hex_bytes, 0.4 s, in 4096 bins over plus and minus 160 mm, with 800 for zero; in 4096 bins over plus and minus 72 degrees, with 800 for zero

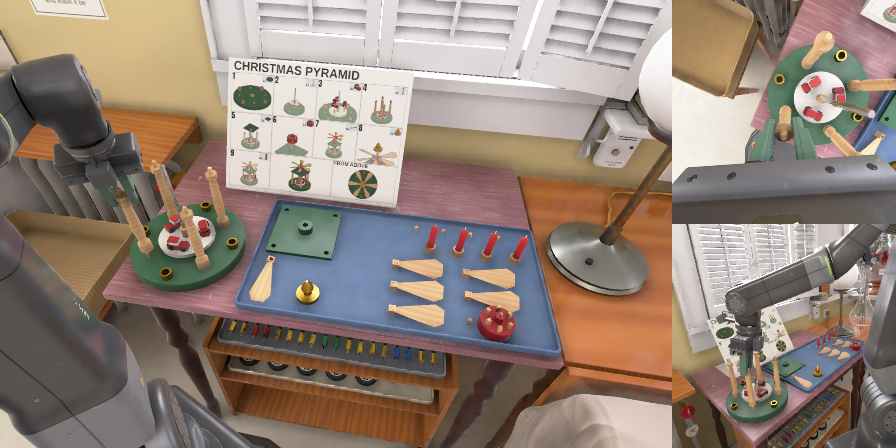R -365 462 528, -8 98 20, 94 0 35, 21. Base. Camera 643, 1 70 71, 100 -1 0

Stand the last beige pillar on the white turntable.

7E47F683A800800800DDD800800800
